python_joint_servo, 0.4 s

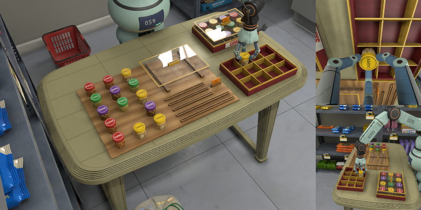R joints -24 52 79 -5 42 57, 520 240 73, -1 0 -100, 87 -50 -1, 39, tips 0 -28 146, 25 14 146, -23 14 146. Torso joints 274. Base. Camera 1420 -624 1048, -62 28 -73, 47 88 -6
arm.servo_j([-0.411, 0.906, 1.384, -0.080, 0.736, 0.991])
arm.gripper.move(0.039)
arm.move_thumb(0.000, -0.028, 0.146)
arm.move_index(0.025, 0.014, 0.146)
arm.move_middle(-0.023, 0.014, 0.146)
torso.move(0.274)
base.move(0.000, 0.000, 0.000)

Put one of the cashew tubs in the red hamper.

arm.servo_j([-0.409, 0.933, 1.376, -0.082, 0.713, 0.991])
arm.gripper.move(0.040)
arm.move_thumb(0.000, -0.030, 0.146)
arm.move_index(0.027, 0.014, 0.146)
arm.move_middle(-0.024, 0.015, 0.146)
